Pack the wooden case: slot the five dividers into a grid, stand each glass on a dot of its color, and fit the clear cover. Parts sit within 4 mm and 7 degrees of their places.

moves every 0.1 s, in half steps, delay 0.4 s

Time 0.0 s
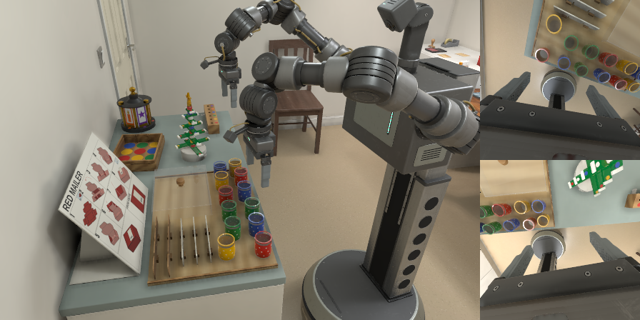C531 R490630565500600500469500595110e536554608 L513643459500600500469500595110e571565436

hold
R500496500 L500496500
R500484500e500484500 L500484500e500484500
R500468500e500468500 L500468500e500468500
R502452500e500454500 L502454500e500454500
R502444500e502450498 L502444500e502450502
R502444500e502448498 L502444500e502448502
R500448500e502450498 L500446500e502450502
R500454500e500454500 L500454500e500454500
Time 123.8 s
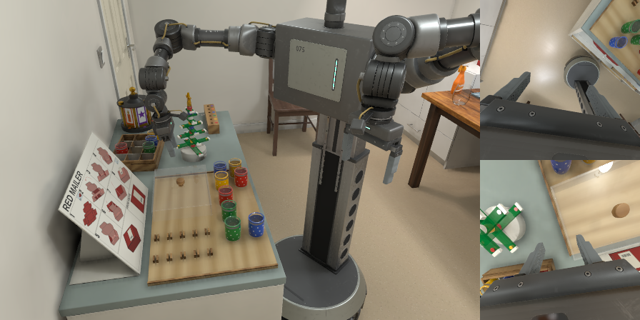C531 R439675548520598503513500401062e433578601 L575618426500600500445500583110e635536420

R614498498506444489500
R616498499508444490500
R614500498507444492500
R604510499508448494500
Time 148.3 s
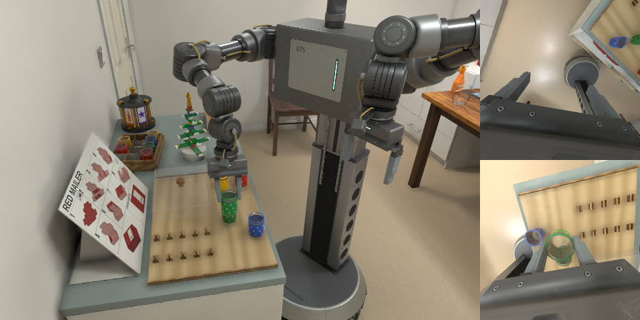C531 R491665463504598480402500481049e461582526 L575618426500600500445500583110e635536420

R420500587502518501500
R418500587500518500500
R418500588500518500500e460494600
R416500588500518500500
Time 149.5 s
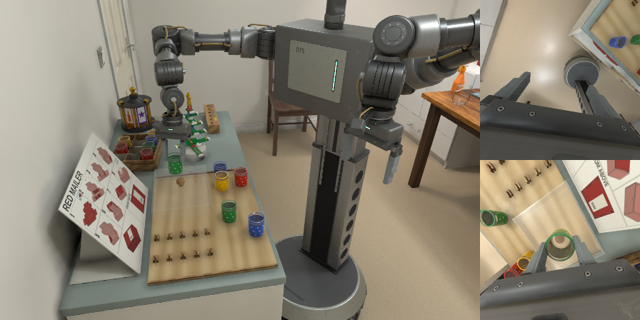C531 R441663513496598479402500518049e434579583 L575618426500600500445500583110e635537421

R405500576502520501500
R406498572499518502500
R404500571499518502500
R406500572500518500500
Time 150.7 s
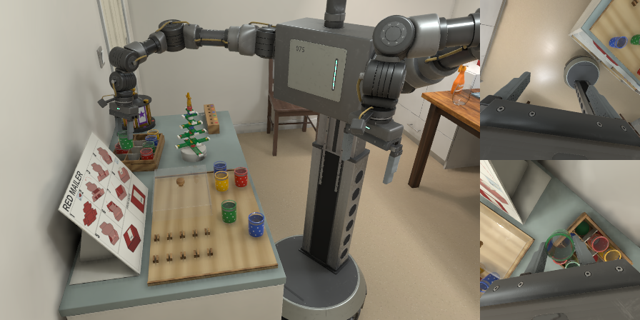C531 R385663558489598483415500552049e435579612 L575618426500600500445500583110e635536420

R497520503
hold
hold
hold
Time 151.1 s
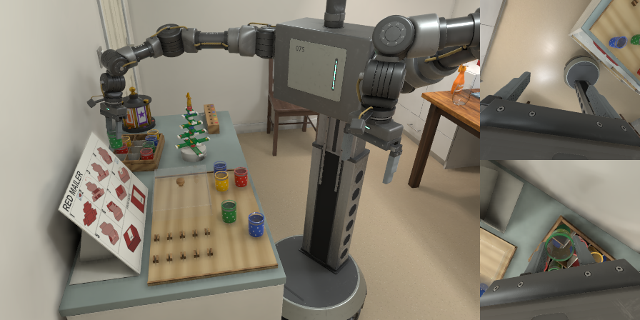C531 R372669567488598483419500559049e434583606 L575618426500600500445500583110e635536420

hold
R498510499
R500522500
R500538500
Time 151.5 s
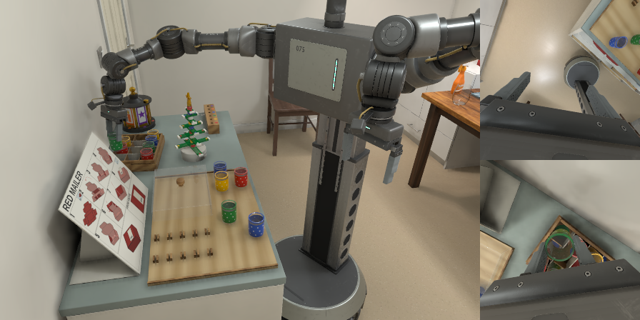C531 R372670567487598484420500559049e434584606 L575618426500600500445500583110e635536420

R500548500
R500554500
R499554502
R500548500
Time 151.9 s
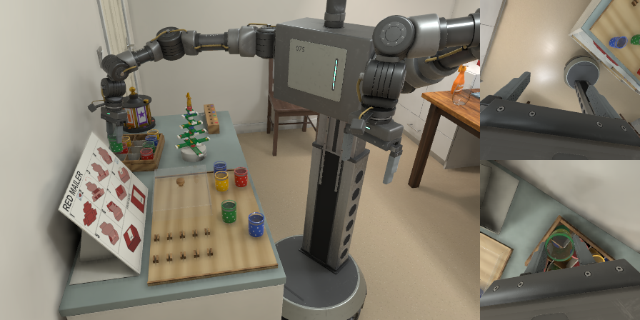C531 R372673567488598484420500559049e433586605 L575618426500600500445500583110e635536420

R500542500
R500532500
R500524500500500500510
R500512500500500500509
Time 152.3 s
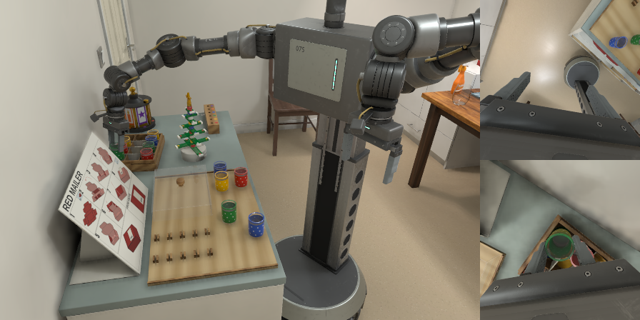C531 R372684567488598484420500559049e434592602 L575618426500600500445500583110e635536420

hold
R501500503
R502500501
hold
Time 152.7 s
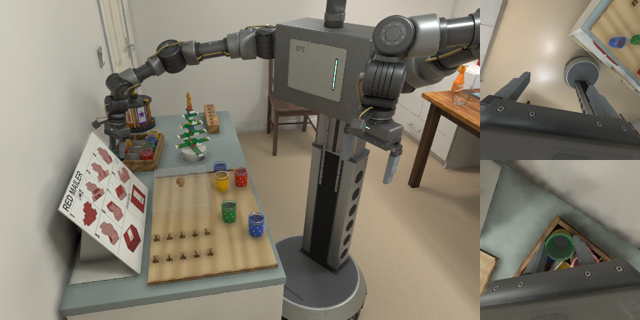C531 R372690567488598484420500559049e434597599 L575618426500600500445500583110e635536420

hold
R500486500
R503466499
R511436493500498500500
R525420481500494500514e496442537
R554430459500490500500e501444542
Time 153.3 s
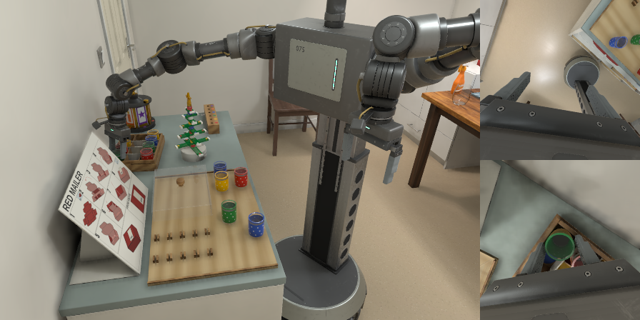C531 R372691567488598484420500559058e434597599 L575618426500600500445500583110e635536420

R581460441503486499500
R600484428503482497500
R599494424503480497500
R601500424504480495500
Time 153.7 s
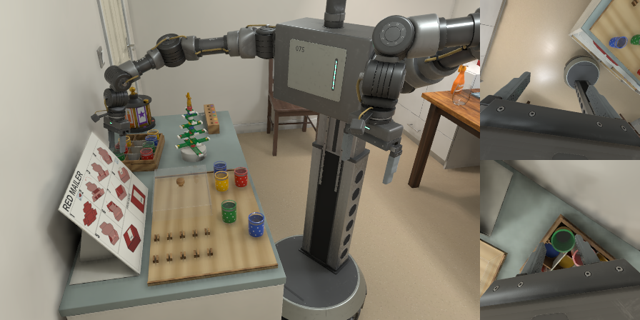C531 R374680566488598483419500558058e434590604 L575618426500600500445500583110e635536420

R601502426505480497500
R601502426503480497500e495498465
R601502426503480497500e494496454
R601500426503480497500e495496446
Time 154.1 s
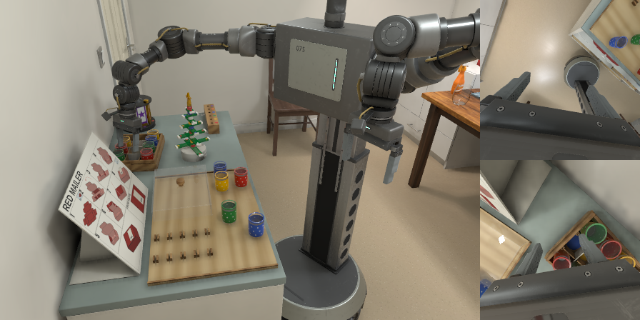C531 R391675553490598484413499549072e434585609 L575618426500600500445500583110e635536420

R601500426505480497500e498496436
R601498426505480497500
R601500424504480499500
R601500424503482499500
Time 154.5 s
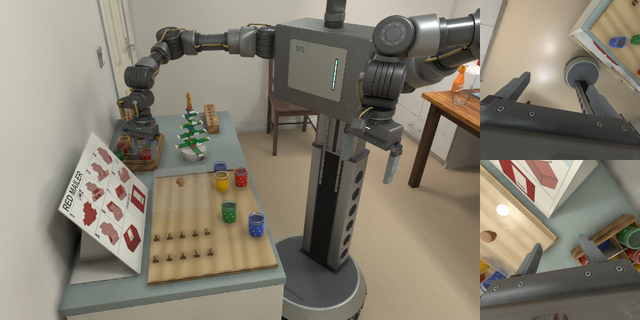C531 R411675538494599486407500536072e433585602 L575618426500600500445500583110e635536420

R601500426503482499500
R598500427505480497500e517502406
R598500427505480497500e522498396
R598500427504480499500e529500396
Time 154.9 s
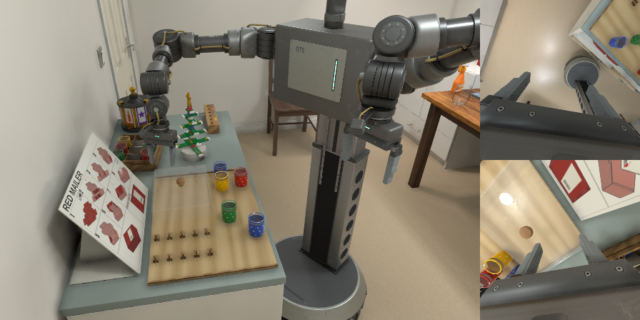C531 R431675523497599488403499523072e433585588 L575618426500600500445500583110e635536421

R601498424503480499500e536500394
R601500426504480499500e545492391
R601498426504482499500e554478389 Le498496499
R599502430504482499500e559484393
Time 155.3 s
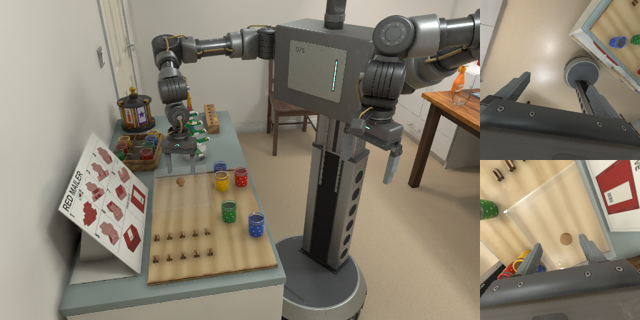C531 R451675509499600491401500511072e436585570 L575618426500600500445500583110e635536421

R598498427504482501500
R598498427504480501500
R600500428504480499500e582492405
R598500427503480499500e589480412
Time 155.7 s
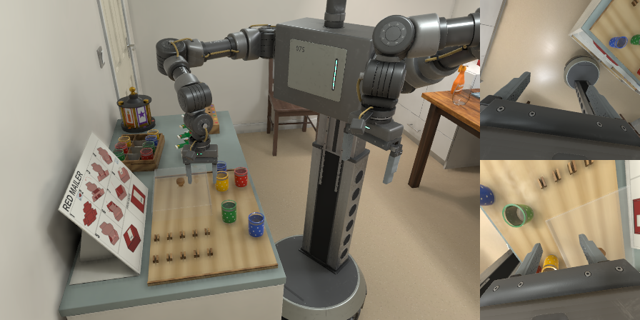C531 R471675494500600494400500497072e445584548 L575618426500600500445500583110e635536420

R596500427502482501500e596482416
R593508430504482501500
R584516439504484501500
R558526458502488501500
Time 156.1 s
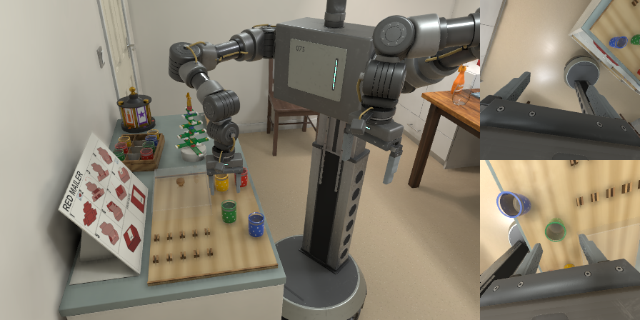C531 R491675480501600497401500484072e460583528 L575618426500600500445500583110e635536420

R529528478
R506520494
hold
hold
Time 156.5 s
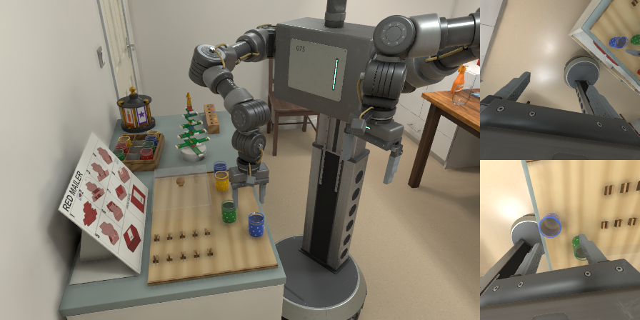C531 R509677466500600500404500472072e479582513 L575618426500600500445500583110e635536420

hold
hold
R500510500
R500522500
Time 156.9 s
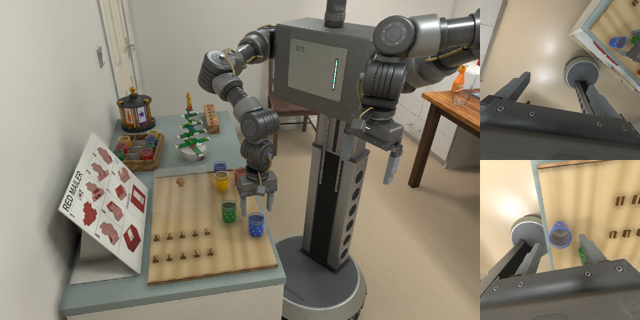C531 R513680463500600500405500469072e484585510 L575618426500600500445500583110e635536420

R499538502
R499544502500498500490
R500540500
R501528498500500500471
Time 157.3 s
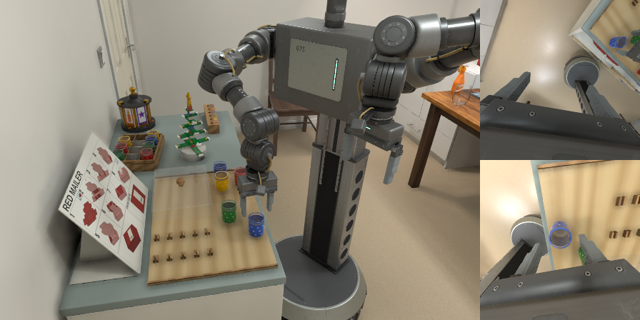C531 R513681463500600500405500470072e484585510 L575618426500600500445500583110e635536420

R500514500
R499506502
hold
hold
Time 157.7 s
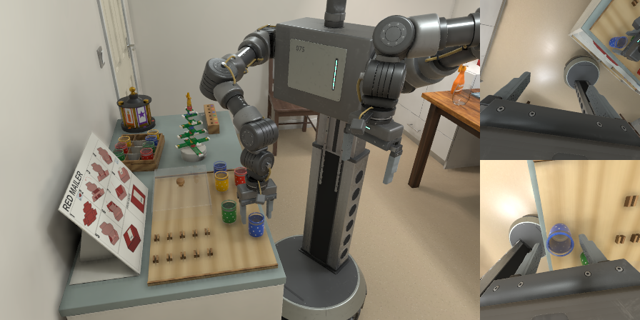C531 R513689463500600500405500469071e485591509 L575618426500600500445500583110e635536420

R499488502500500500495
R499472502
R500446500
R500426500e491442503
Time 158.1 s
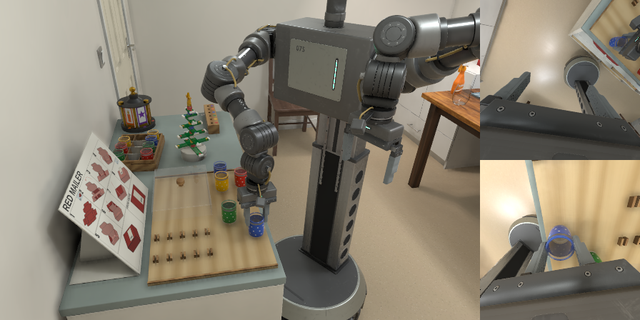C531 R513690463500600500405500469048e486592509 L575618426500600500445500583110e635536420

R497402503
R488394511500498500500
R465410530500492500500
R435438554500488500500e438430547
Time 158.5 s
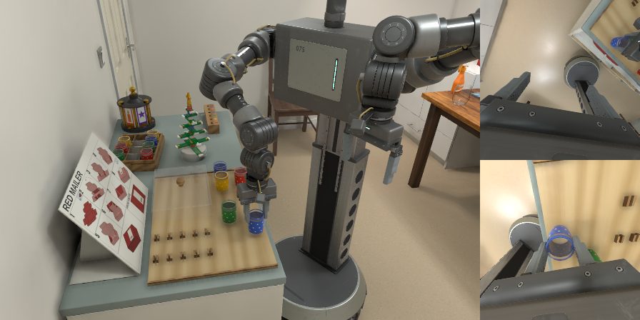C531 R513686463500600500405500469048e484589510 L575618426500600500445500583110e635536420

R415470571502486501500e425446559
R406488578502484501500e420462568
R408500579501482498500e418482576
R408500579501482498500
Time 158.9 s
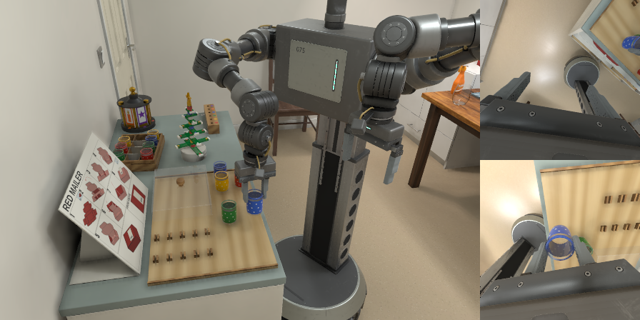C531 R510666465500600499406499467048e479575513 L575618426500600500445500583110e635536421

R409498577500484500500
R408498579502484501500
R406500578502484501500
R408500579502484501500
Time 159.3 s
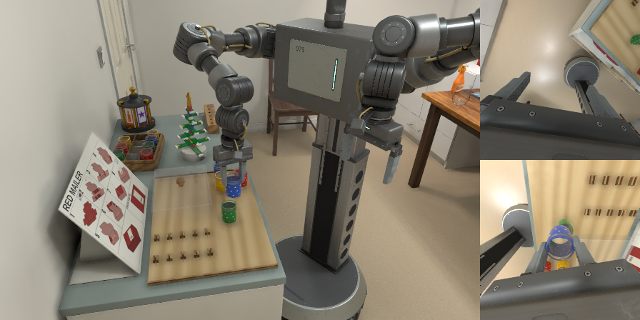C531 R493663480500600500410500457048e463567526 L575618426500600500445500583110e635536421

R408500579500484500500
R411498578500484500500
R407500576500484500500
R409498577500482500500
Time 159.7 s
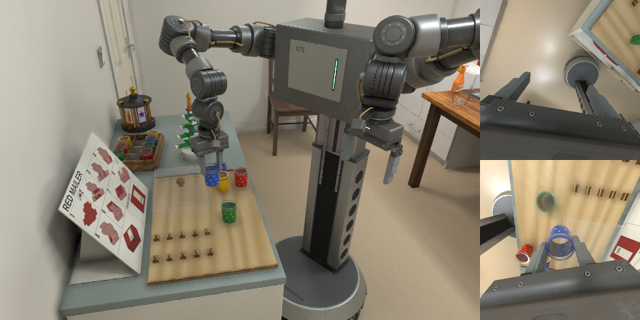C531 R475663495500600500415500447048e450565543 L575618426500600500445500583110e635536421

R409500577500482500500
R409498577499484502500e482492587
R409500577501484503500
R409498577502484501500
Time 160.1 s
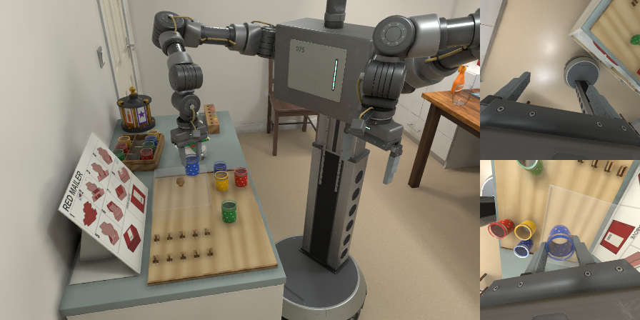C531 R457663510500600500422500438048e440565562 L575618426500600500445500583110e635536421

R408498579500484500500
R409498577500484500500
R409500577500482500500e494520568
R409500577502482501500e495524558
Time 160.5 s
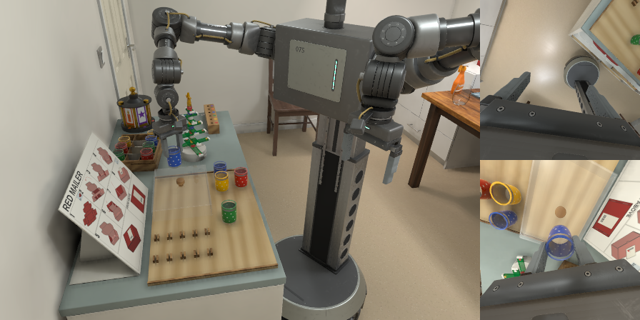C531 R439663526500600500429500429048e436564580 L575618426500600500445500583110e635536421

R408500579499484502500e498518550
R409500575499484502500e500514538
R409498577499482502500e500518532
R411502576502482501500
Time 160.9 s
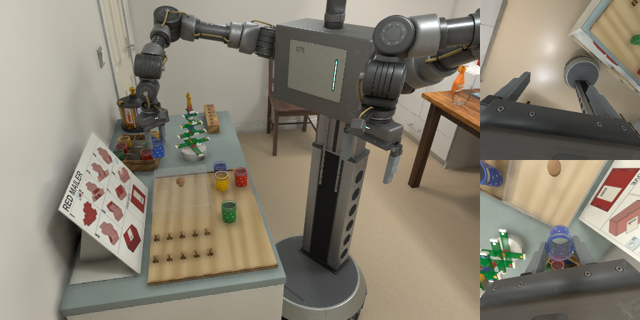C531 R420663541500600500438500421048e434566594 L575618426500600500445500583110e635536421

R418516569502484501500
R430532557501488503500
R454538535499492502500e496534492
R480534516e497530497
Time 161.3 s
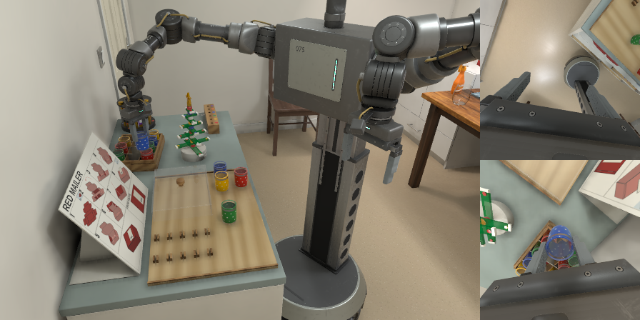C531 R402663556500600500448500415048e434570603 L575618426500600500445500583110e635536421

R495520503
R500506500
hold
hold
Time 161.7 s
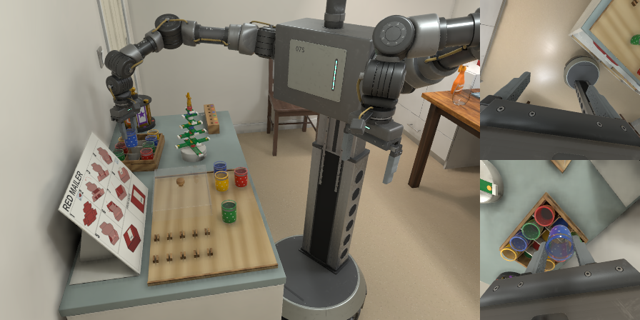C531 R388668568500600500455500411048e434575603 L575618426500600500445500583110e635536421

hold
R500510500
R501522498
R501536498
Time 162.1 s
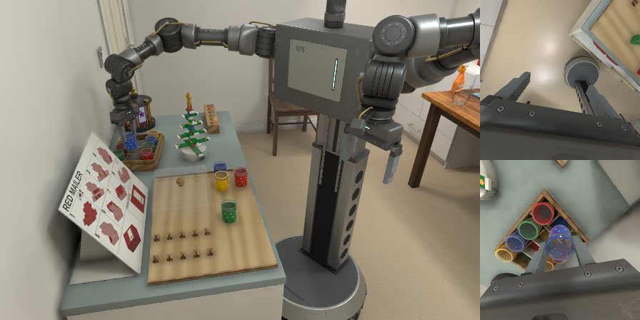C531 R387671569500600500455500410048e433577602 L575618426500600500445500583110e635536421

R500546500e500538494
R500554500
R499556502
R500548500
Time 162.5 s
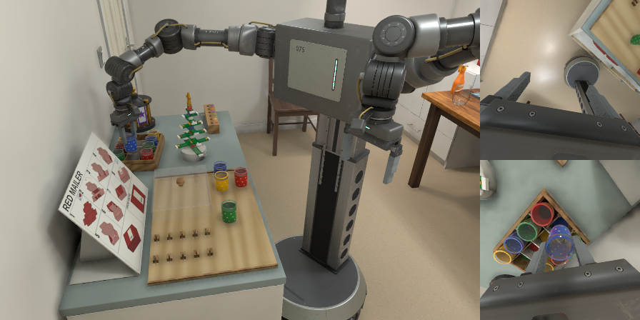C531 R387673568500600500455500410048e433578602 L575618426500600500445500583110e635536421

R502542501
R503532499
R501524498500500500510
R500512500
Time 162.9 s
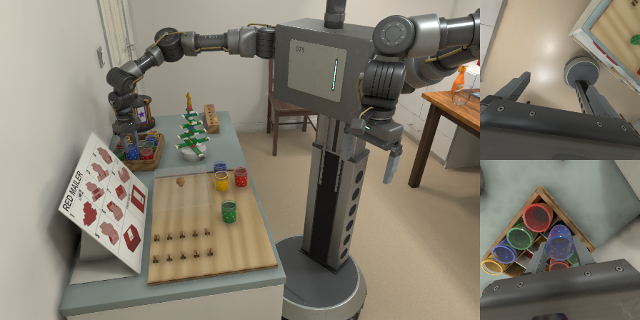C531 R387684568500600500455500411048e433586600 L575618426500600500445500583110e635536421

hold
R500500500
hold
hold
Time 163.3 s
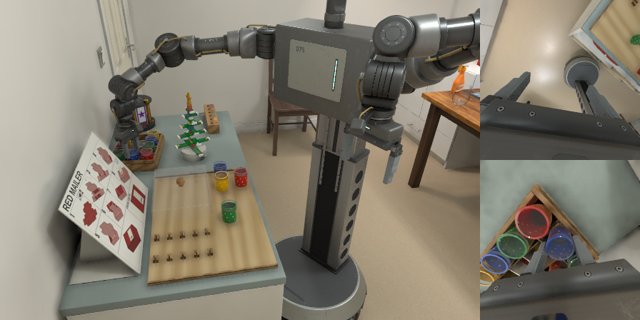C531 R387690568500600500455500410056e433590598 L575618426500600500445500583110e635536421

R500486500
R503470499
R510440495500496500500
R527424490501494498514
R555432474499486497500
R585458461499480496500
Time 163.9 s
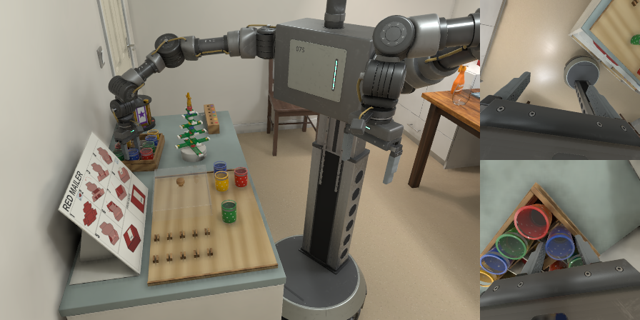C531 R387690568500600500455500410058e433590598 L575618426500600500445500583110e635536421

R603482450498474493500
R609494446498472493500e501490509
R611500446498472493500e501492498
R613500447498472493500e499494485
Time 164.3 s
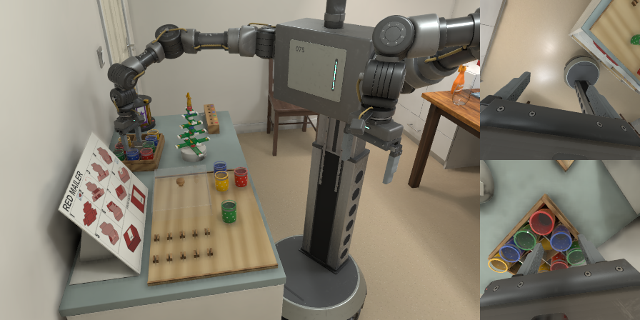C531 R392677566501600500459500409072e433582604 L575618426500600500445500583110e635536421

R614500450499472491500e496496480
R613500452498472493500
R616506457501472492500
R613500460500474494500
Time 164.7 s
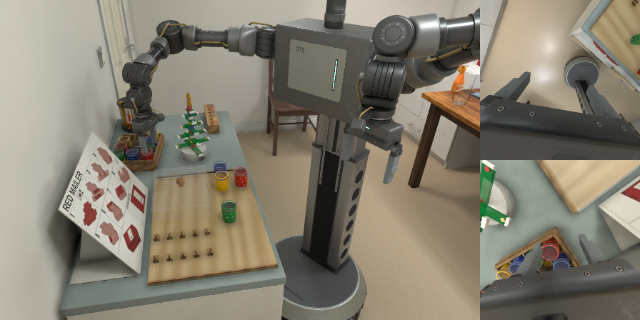C531 R413675556504600499477500403072e434579606 L575618426500600500445500583110e635536421

R612500462501474492500
R615500465501474492500
R616500467501472492500e501502435
R615500471500472494500
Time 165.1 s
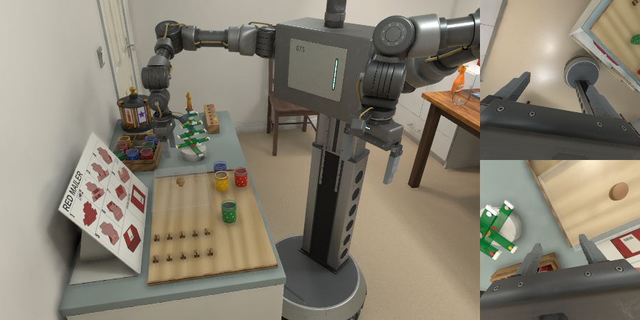C531 R435675547508600500496500400072e433579601 L575618426500600500445500583110e635536420

R616500474500474494500
R618498476502474494500
R617500478503474492500
R618502476503472492500e523510394
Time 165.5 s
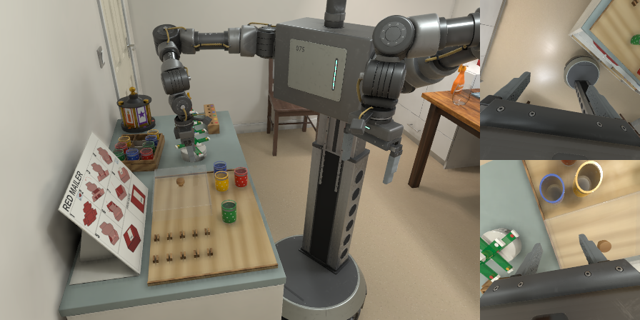C531 R458675539513599502514500401072e433581590 L575618426500600500445500583110e635536420

R611510478503474492500
R597518482502478494500
R565524488501486496500
R534526494
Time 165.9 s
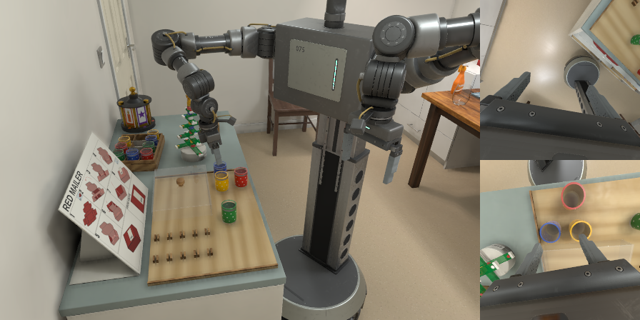C531 R481675535516599506532501405072e435583573 L575618426500600500445500583110e635536421

R509520499
hold
hold
R500498500500498500500
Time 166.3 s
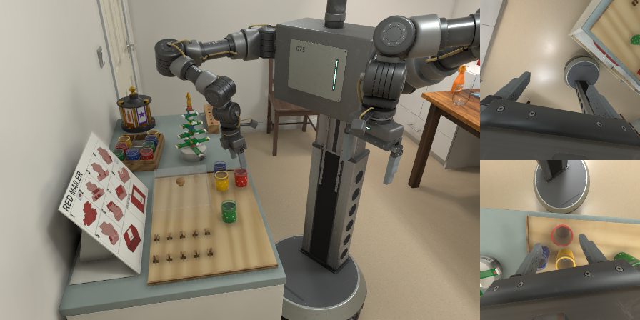C531 R500678531518598510546501411072e441587555 L575618426500600500445500583110e635536421

hold
hold
R499508502
R497520501
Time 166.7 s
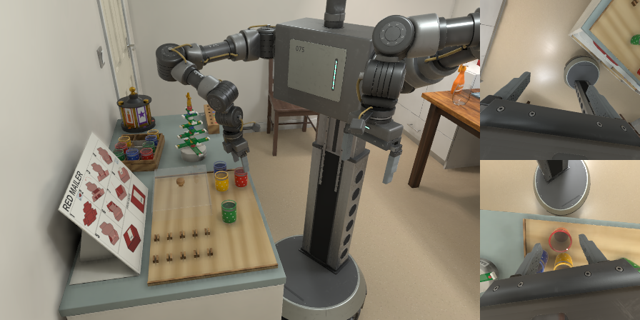C531 R501681531518598510546500411072e442589554 L575618426500600500445500583110e635536421

R497534501
R499544502498500499490
R500540500
R499530502500500500474
